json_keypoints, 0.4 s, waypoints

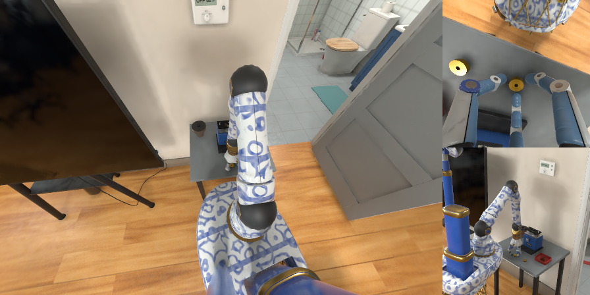R 371 -72 681, -1 0 -100, 38 93 0, 39, tips 0 -28 147, 24 13 147, -23 14 147. Base. Camera 7 127 1476, 53 -19 -83, -34 -94 0
{"arm": {"points": [372.2, -72.5, 800.8, 360.3, -99.6, 680.9, 382.4, -45.3, 680.7], "thumb": [0.0, -27.5, 146.6], "index": [23.7, 13.3, 146.7], "middle": [-23.4, 13.8, 146.8]}, "base": [0.0, 0.0, 0.000]}

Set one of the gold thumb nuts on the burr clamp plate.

{"arm": {"points": [372.1, -72.4, 793.3, 361.6, -96.9, 673.3, 381.5, -47.9, 673.2], "thumb": [0.0, -22.5, 146.6], "index": [18.8, 11.1, 146.5], "middle": [-19.1, 11.6, 146.4]}, "base": [-0.1, 0.0, 0.000]}
